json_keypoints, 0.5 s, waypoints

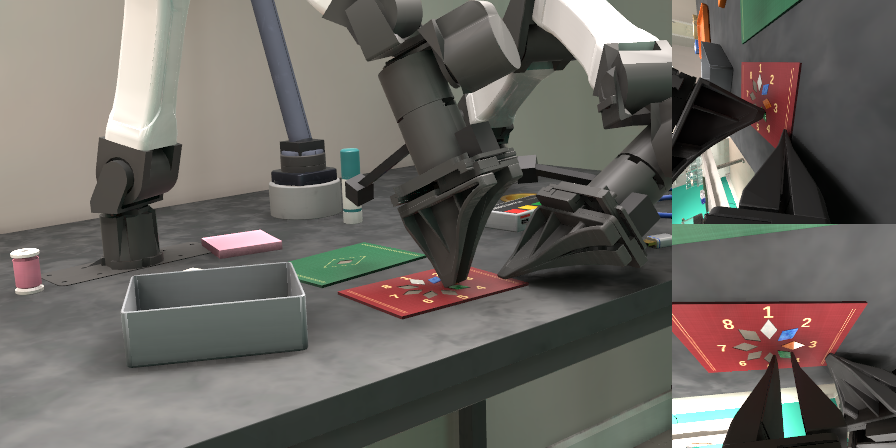R 411 -151 17, 43 6 -90, -12 99 1, 16. L 431 -91 11, -23 -79 -57, 17 55 -82, 0. Camera 947 -734 236, -75 62 -21, 65 76 -5
{"right": {"points": [359.3, -157.5, 125.4, 413.2, -168.3, 17.2, 408.9, -132.8, 17.4]}, "left": {"points": [458.7, 3.9, 79.1, 432.5, -85.2, 2.4, 429.2, -96.1, 18.8]}}

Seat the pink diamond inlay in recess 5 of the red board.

{"right": {"points": [355.6, -222.5, 177.3, 403.1, -229.7, 65.6, 393.3, -192.3, 65.7]}}
